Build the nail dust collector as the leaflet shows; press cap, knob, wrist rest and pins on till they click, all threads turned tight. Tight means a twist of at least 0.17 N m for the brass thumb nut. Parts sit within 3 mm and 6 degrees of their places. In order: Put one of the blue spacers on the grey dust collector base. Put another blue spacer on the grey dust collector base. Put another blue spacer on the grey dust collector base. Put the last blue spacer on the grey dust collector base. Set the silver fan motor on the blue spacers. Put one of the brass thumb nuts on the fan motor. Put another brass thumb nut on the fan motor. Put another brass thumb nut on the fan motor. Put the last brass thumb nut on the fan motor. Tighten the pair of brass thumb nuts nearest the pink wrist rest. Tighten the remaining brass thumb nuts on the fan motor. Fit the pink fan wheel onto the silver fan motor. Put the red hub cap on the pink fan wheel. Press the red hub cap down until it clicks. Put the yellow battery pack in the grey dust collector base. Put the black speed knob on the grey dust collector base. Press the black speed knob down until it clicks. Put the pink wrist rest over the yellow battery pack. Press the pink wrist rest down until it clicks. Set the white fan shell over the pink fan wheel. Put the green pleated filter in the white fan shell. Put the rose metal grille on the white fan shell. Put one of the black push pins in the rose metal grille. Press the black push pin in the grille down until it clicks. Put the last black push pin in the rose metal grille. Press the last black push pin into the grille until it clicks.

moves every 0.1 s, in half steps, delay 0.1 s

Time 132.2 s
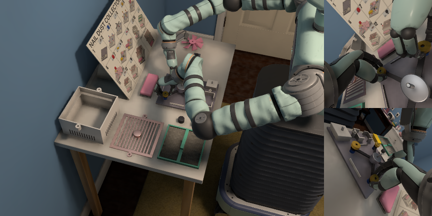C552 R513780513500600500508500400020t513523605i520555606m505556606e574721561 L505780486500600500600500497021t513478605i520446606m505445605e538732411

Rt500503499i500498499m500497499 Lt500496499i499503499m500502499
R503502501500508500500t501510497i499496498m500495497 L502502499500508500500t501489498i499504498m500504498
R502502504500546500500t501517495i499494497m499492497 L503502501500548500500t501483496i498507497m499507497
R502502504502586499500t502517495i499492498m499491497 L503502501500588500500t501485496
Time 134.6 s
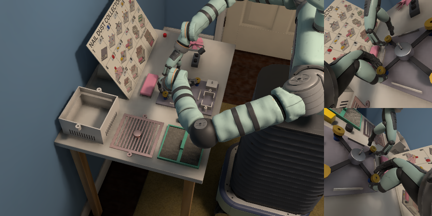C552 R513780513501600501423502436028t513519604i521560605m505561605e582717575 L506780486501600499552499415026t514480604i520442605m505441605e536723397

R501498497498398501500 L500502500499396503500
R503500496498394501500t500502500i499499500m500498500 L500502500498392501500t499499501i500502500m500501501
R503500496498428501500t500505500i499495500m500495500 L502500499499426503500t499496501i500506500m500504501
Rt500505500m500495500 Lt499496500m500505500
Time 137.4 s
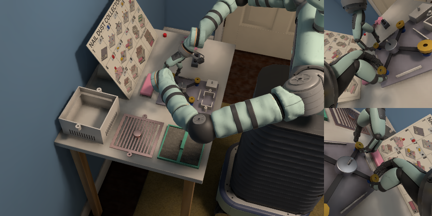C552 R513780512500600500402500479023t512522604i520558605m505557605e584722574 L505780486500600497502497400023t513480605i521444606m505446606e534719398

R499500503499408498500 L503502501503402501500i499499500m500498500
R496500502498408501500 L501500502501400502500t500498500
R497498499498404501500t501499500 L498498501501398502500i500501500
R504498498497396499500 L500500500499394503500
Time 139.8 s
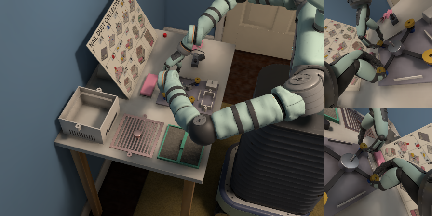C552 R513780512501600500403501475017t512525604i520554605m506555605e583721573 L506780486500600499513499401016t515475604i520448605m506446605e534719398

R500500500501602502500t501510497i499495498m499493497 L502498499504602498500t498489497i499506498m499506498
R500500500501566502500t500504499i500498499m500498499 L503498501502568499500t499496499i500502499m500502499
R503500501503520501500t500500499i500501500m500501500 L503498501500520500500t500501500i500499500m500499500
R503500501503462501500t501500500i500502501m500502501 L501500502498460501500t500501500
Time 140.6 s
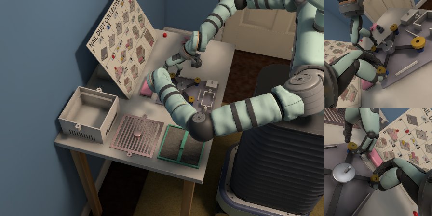C552 R513780512501600501400501493022t513522604i520557605m505558606e582724571 L505780486500600499496499400022t515478604i521444606m506443606e534719400

R500500500497402499500t500497500m500502500 L504502500502406499500t499502500e511526487
R501498502498404501500 L501500502503404501500t498501500i500498500m500499500
R498496501499406503500m500499499 L500500500502404504500
R500498500498404501500 L500500500499402503500i500501500
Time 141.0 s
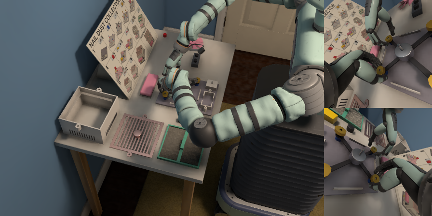C552 R513780513501600501431502428028t513519604i520560605m505561606e581715575 L506780486501600500563499422030t514481604i520439605m506439605e535722397

R501500497497398499500m500499500 L500500500498396501500i500501500
R503500496497404499500t500503500i500497500m500497500 L500500500498402501500t500496500i500504500m500504500
R503500496498444501500t500505500i500495500m500496500 L501502497499444503500t500495500i500505500m500506500
Rm500495500 Li500505500
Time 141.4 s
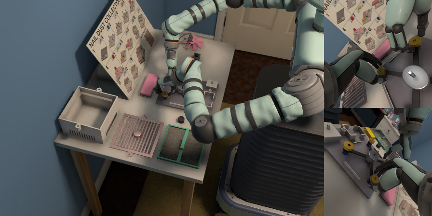C552 R513780513501600500497500400028t513519604i520559605m505560605e575720564 L505780486501600501599499485028t513481604i520440605m506440606e538731408

Rt500504500i500495500m500495500 Lt500496500i500505500m500506500
Rt500499500i500495500m500495500 Lt500501500i500505500m500506500
Ri500495500m500495500 Li500501500m500504500
Rt500503500i499499500m500499500 Lt500494498i499503499m500503498
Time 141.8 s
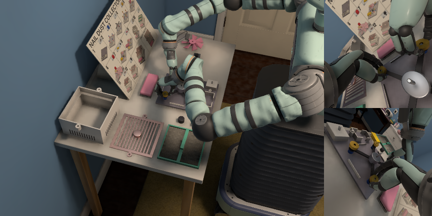C552 R513780512500600500504500400020t512521605i521554605m505554605e575721562 L505780486500600500600500492019t513478605i520445606m506446606e538732409

Rt501512498i499497499m500498499 L503502501t501486496i499506497m499506496
Rt502522493i498493497m499494496 L503502501499500498500t502477492i498511496m499510494
R503502501500510500500t503530488i498487495m499488494 L503502501499512498500t503472489i498514495m499513493
R502502499500548500500t504529488i498486495 L503502501499552498500
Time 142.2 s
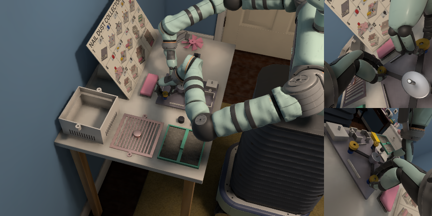C552 R513780513500600500504500400017t512523605i520553605m505553605e574721562 L505780486500600500600500492016t512476604i520446605m505448605e538732409

R502500499502584499500t504529488i498485494m500487494 L502502499500588500500e485460442
R502500499503598501500 L502502499500604500500m499512495
R503502501501598502500 L502502499500606500500i498514495
R504502500498594501500t507528488 L504502498502602499500
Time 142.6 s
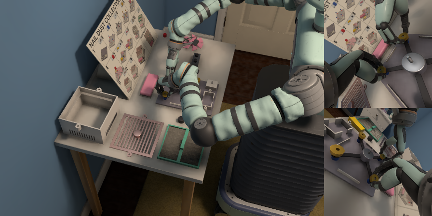C552 R513780513501600502453502412015t510524604i521552605m506552605e580717572 L505780486500600499580499440015t512475604i520446605m505448604e536725399

R505502497498590501500 L504502498501596497500
R504500498498586501500 L502502499500590500500
R502500499499582503500 L502502499500584500500
R502500499501574502500t510528488i496486495 L502500499502578499500
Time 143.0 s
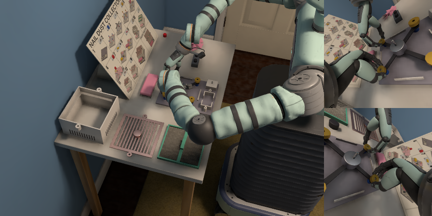C552 R513780513501600500411501454015t508525604i522551605m506553605e581716575 L505780486500600499527499404015t513475604i521445605m504449604e533718397

R502500499501568502500 L503500501502572499500t499475489i497516494
R502500499501560502500t512528488m498485493 L503500501500562500500t496483494i497513496m502507497
R502500499502548499500 L504500500500550500500t494483493
R503500501502528499500t514528488 L504500500500530500500t494480492i497515495m502508497
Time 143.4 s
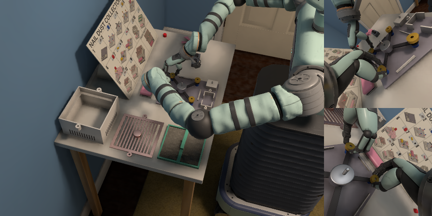C552 R513780512500600499401500511014t507525604i521551605m506553605e580722570 L505780486500600500467500406013t518474604i521445605m503450604e533721405

Lt494477490i497517494m501509495
Lt494475489m500510495
Rt515529487 L506500499
hold
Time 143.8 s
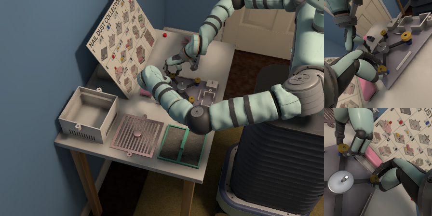C552 R513780513500600499403500523014t507525604i521551605m504553605e579723568 L505780486500600500455500411014t518474604i521445605m505450605e533722409

R500500500
L502500499500500500500
Lt493475489
Rt515529487i496485494m500487494
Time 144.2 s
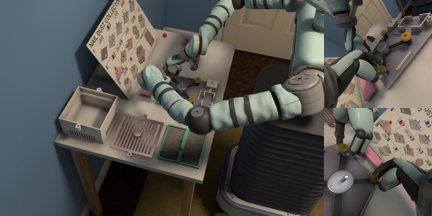C552 R513780513500600500403500523015t508525604i521551605m504553605e579723568 L505780486500600500455500411014t517474604i521446605m504450605e533722409

hold
Rt513524490i497488495m500489495 Lt495480492i497513495m501508496
Rt505510498i500495499m500496499 Lt497492498i499505499m501503499
Rt499500500i501500500m500501500 Lt500501500i500499500m500499500
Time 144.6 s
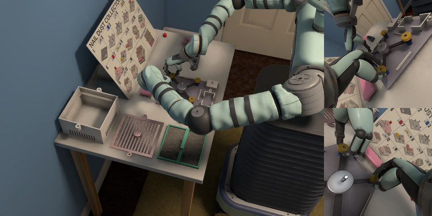C552 R513780513500600500403500523015t509524604i519552605m504552605e579723568 L505780486500600500456500410014t516474604i521445605m504450605e533722409

Rt499499500i501501500m500502500 Lt500501500i500499500
Rt500499500i500502500m500502500 Lt500501500i500499500m500498500
Rt501499500i500502500m500503500 Lt500502500i500498500m500497500
Rt502496500i500505500m500505500 Lt499505500i500496500m500493500
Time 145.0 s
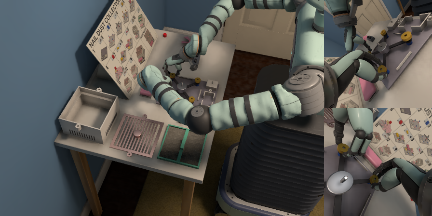C552 R513780513500600500403500523019t507522604i521553605m504554605e579723567 L505780486500600500455500411018t517476604i521443606m504448605e533722409

Rt504493500i500508500m500507500 Lt497508500i499493500m501489500
Rt505494500m501506500 Lt497506500i499496500m501490500
Rt503497500 Lt497503500m501495500
Rt502500500 Lm501499500
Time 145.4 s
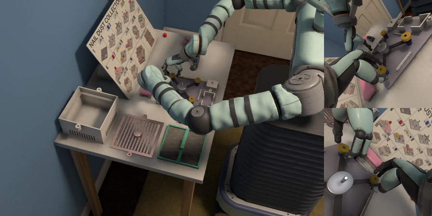C552 R513780513500600500403500523032t511516604i521560605m504561605e579723567 L505780486500600500455500411032t515483604i521437606m504438605e533722409

hold
Lt499500500
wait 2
R502484499 L504484500
R502468499 L504470498
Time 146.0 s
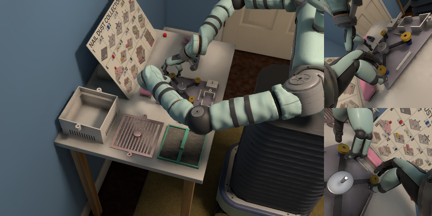C552 R513780513500600500403500523033t513516604i521562605m505562605e579723567 L505780486500600500455500411034t513484604i520437606m505437605e533722409

R503466501 L502466499
R503472501 L503470501
R502484499 L503484501
L502496499
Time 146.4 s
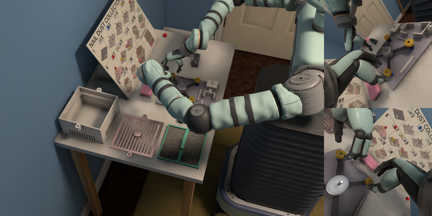C552 R513772513500600500403500523033t513516604i521562605m505562605e578720569 L505773486500600500455500411034t513484604i520437606m505437605e532718407

hold
hold
B499500500
B490501500
B475501499
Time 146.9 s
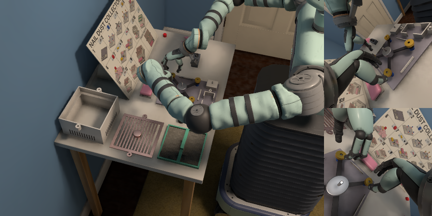C552 R513772512500600500403500523033t513516604i521562605m505562605e578720569 L505773486500600500455500411034t513484604i520437606m505437605e532718407

L509496495499500503500 B462502499
B457502499
B460502499
B473502499
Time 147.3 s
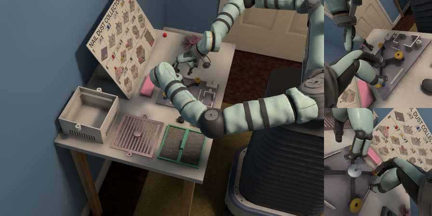C552 R527772508500600500403500523033t513516604i521562605m505562605e592719564 L519772482499600499455499411034t513484604i520437606m505437605e546717402

hold
L485514506
hold
hold
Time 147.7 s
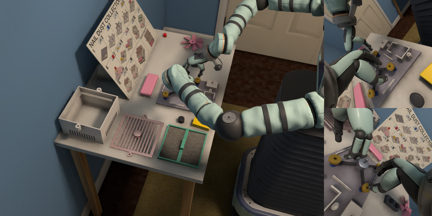C552 R533772506500600500403500524033t513516604i521562605m505562605e599720562 L526773479500600499455499411034t513484604i520437606m505437605e552718401

hold
hold
hold
hold
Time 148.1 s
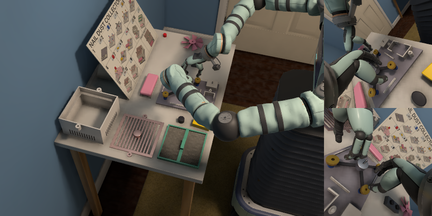C552 R533772506500600500403500524033t513516604i521562605m505562605e599720562 L526772480499600499455499411034t513484604i520437606m505437605e552718400

hold
hold
R504500500500490500500i499501500m500501500 L506500499500490500500t500501500i500499499
R506500499500478500500 L508500498500476500500
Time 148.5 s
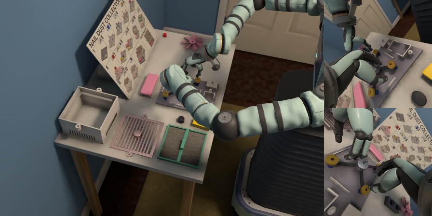C552 R533773506500600500403500524033t513516604i521562605m505562605e599720562 L525773480500600499455499411034t513484604i520437606m505437605e552718401

R508502498500462500500 L508502498501460502500i500499500
R509502500500448500500i500501500 L508504498500446500500
R509502500498444501500 L509502500500440500500
R509504500498442501500 L509502500500440500500
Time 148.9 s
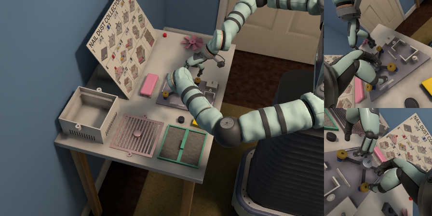C552 R534773506501600500400501496034t513516604i520563605m505563605e602718566 L526773479500600499482499402035t513484604i520436605m505437605e552717394

R509504500500442500500 L509502500500438500500
R507502501500442500500 L509502500500438500500
R507502501500442500500 L509502500500438500500
R509504500500442500500 L510504497500438500500
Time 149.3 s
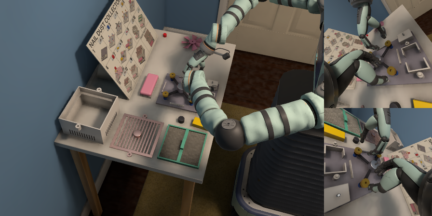C552 R535773506500600500409500459035t513516604i520563605m505563605e604715571 L528773479500600499523499403035t513484604i520436605m505437605e552712389

R508504498500442500500 L508504498501438502500
R508502498500440500500 L509502500501438502500
R509502500500440500500 L509502500501438502500
R511504499498442501500 L509502500500438500500
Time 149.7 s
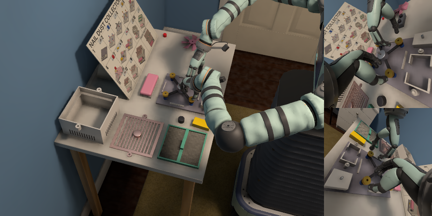C552 R537773506501600500435500424035t513516604i520563605m505563605e603713571 L529774479500600499564499423035t513484604i520436605m505437605e553716390

R510502497498442501500 L509502500500438500500
R508502498501442502500 L509504500500438500500
R508504498501444502500 L508504498500442500500
R508502498500448500500 L508504498500446500500
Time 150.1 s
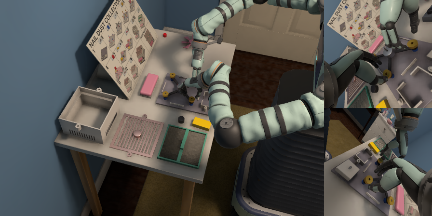C552 R538774506500600500479500402035t513516604i520563605m505563605e601717567 L531774479500600500594500466035t513484604i520436605m505437605e553721397

R508502498500462500500 L509502500500460500500
R505502497500478500500 L506502499500476500500
R504502498502490499500 L504502498500488500500
R502500499
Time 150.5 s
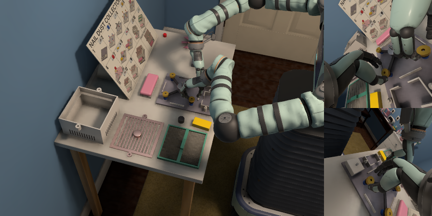C552 R539774505500600499508499400035t513516604i520563605m505563605e598718562 L532774479501600500600499496035t513484604i520436605m505437605e554723403

L502500499
hold
hold
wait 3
R502508499 L501508497
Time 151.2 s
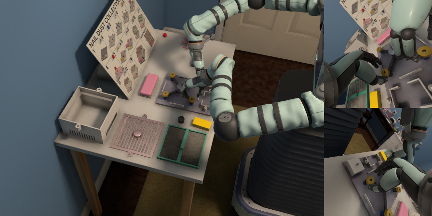C552 R539774505500600500509500400035t513516604i520563605m505563605e598718561 L532774479501600500600499498035t513484604i520436605m505437605e554723403

R504516498 L501516497
R503520496 L501520497499500503500
R502520499501500502500t500502500i500497500m500498500 L501520497t500498500i500503500m500502500
R502516499t500504500 L502518499t500496500i499503500m500501500
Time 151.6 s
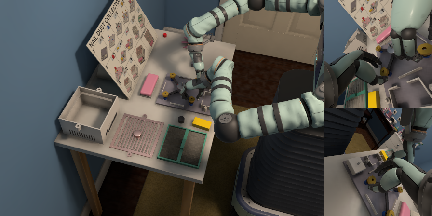C552 R539777505500600500510500400035t513516604i520563605m505563605e598720561 L532777479500600500600500497035t513484604i520436605m505437605e554725403

R502512499t500502500 L502512499500502500500t500498500m500501500
Rt500505499i500498499m500498499 L502506499t500496500i499503500m500502500
Rt500499500i501500500m500499500 Lt499500500i500501500m500501500
Rt500499500i500501500
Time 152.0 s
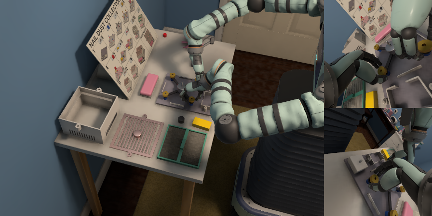C552 R539779505500600500510500400028t513520604i520560605m505561605e598721560 L532779479500600500600500497029t513481604i519440605m505439605e555726403

Rt500501501i500498501m500499501 Lt500499500i501503500m500502500
Rt500504500i500495500m500496500 Lt500496500i500506500m500504500
Rm500495500
Rt500505500i500494500m500495500 Lt500496500i500506499m500504500
Rt500499500i500494500m500495500 Lt500501500i500506499m500504500
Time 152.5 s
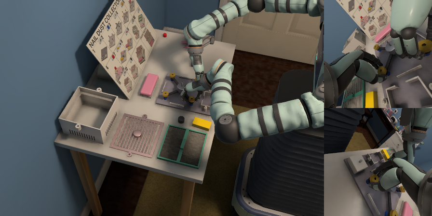C552 R539779505500600500510500400023t513521605i520557605m505558605e598721560 L532779479500600500600500497023t513479604i520445606m505443605e555726403

Rt500499500m500495500 Li500501500m500504500
Rt500501500i500498500m501500500 Lm500504500
Rt501509498i499497499m500498499 Lm500504500
Rt501516496i499494498m500496498 Lm500505500
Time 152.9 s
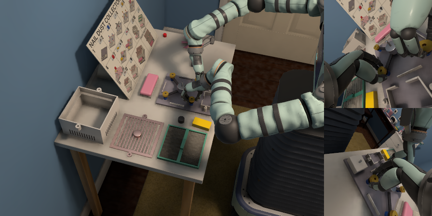C552 R539779505500600500510500400020t513521605i521553606m506554606e598721560 L532779479500600500600500497021t513480604i520446606m505447605e555726403

Rt501518494i498492497m499493497 Lt501494499i499504499m500502499
Rt501517495i498491497 Lt501489498i499507498m500504498
Ri498490497m500492497 Lt501484496i499509497m500506496
Rt501514496i499491497m500494497 Lt501488497i499507498m500505497
Rt501511497i499493498m500495498 Lt501490498m500504498
Rt501512497
hold
